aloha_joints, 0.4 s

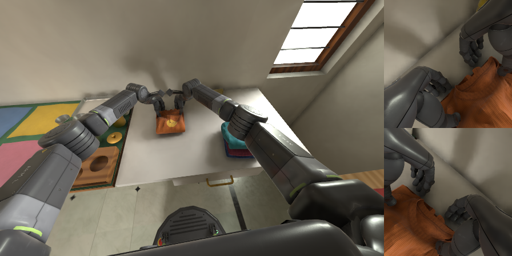R joints 74 3 -71 36 64 -51 20, 682 -15 849, -11 15 -98, 97 25 -7, 48, tips 15 15 124, 21 78 125, 4 79 125, -13 79 122, -28 81 109. L joints 75 15 -76 45 71 -50 17, 679 91 850, -11 -15 -98, -96 26 7, 48, tips 15 -15 124, 21 -78 126, 4 -79 125, -13 -78 121, -28 -81 109. Torso joints 296. Base. Head -8 48. Camera 91 -10 1382, 63 -9 -77, -14 -99 1
[1.302, 0.260, -1.321, 0.786, 1.244, -0.878, 0.302, 0.50, 0.015, -0.015, 0.124, 0.021, -0.078, 0.126, 0.004, -0.079, 0.125, -0.013, -0.078, 0.121, -0.028, -0.081, 0.109, 1.294, 0.057, -1.241, 0.624, 1.119, -0.889, 0.348, 0.50, 0.015, 0.015, 0.124, 0.021, 0.078, 0.125, 0.004, 0.079, 0.125, -0.013, 0.079, 0.122, -0.028, 0.081, 0.109, 0.296, 0.000, 0.000, 0.000, -0.140, 0.837]

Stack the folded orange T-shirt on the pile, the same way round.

[1.301, 0.259, -1.322, 0.784, 1.247, -0.882, 0.301, 0.45, 0.015, -0.019, 0.124, 0.021, -0.073, 0.126, 0.004, -0.075, 0.125, -0.013, -0.075, 0.121, -0.028, -0.077, 0.109, 1.292, 0.059, -1.242, 0.629, 1.118, -0.890, 0.351, 0.45, 0.015, 0.020, 0.124, 0.021, 0.075, 0.125, 0.004, 0.075, 0.125, -0.013, 0.075, 0.122, -0.028, 0.078, 0.109, 0.296, 0.000, 0.000, 0.000, -0.141, 0.837]
